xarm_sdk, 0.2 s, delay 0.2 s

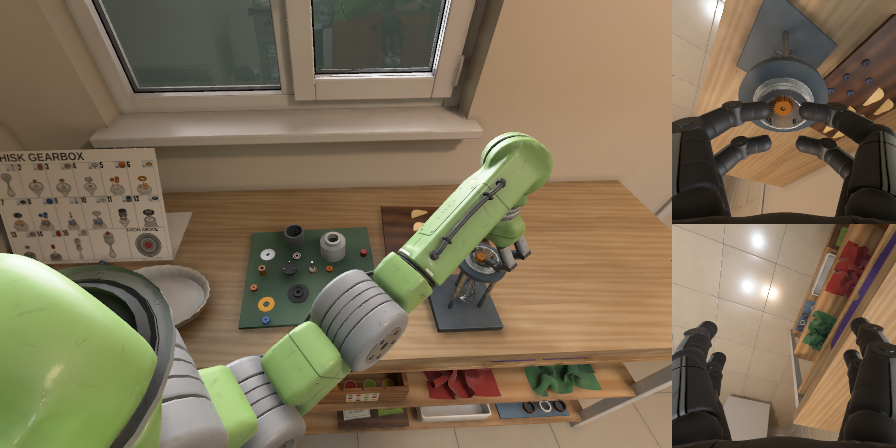R 474 -426 185, 0 0 -100, 64 77 0, 126, tips 18 -74 147, 18 74 147, -18 74 147, -18 -74 147. L 616 -39 197, 23 -12 -97, 46 89 0, 24, tips 19 20 130, 18 -20 130, -18 -20 130, -18 20 130. Base. Head 28 46. Camera 106 36 709, 61 33 -72, 47 -88 0
right.set_servo_cartesian([473.7, -426.3, 184.8, 180.0, 0.0, 140.1])
right.set_gripper_position(850)
right.move_thumb(18.4, -73.8, 146.7)
right.move_index(18.4, 73.7, 146.7)
right.move_middle(-18.4, 73.7, 146.7)
right.move_ring(-18.4, -73.7, 146.7)
left.set_servo_cartesian([616.1, -38.7, 197.4, 180.0, 15.0, 152.5])
left.set_gripper_position(164)
left.move_thumb(18.7, 20.2, 130.4)
left.move_index(18.4, -20.2, 130.5)
left.move_middle(-18.4, -19.7, 130.1)
left.move_ring(-18.4, 19.9, 130.2)
base.move(0.0, 0.0, 0.0)
head.move(28.0, 45.8)

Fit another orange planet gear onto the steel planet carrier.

right.set_servo_cartesian([473.3, -426.1, 185.0, 180.0, 0.0, 140.1])
left.set_servo_cartesian([593.1, 28.5, 201.4, 179.9, 15.1, 174.8])
left.set_gripper_position(176)
left.move_thumb(18.7, 20.8, 130.2)
left.move_index(18.4, -21.1, 130.5)
left.move_middle(-18.4, -21.3, 130.1)
left.move_ring(-18.4, 19.9, 130.1)
base.move(0.1, 0.0, 0.0)
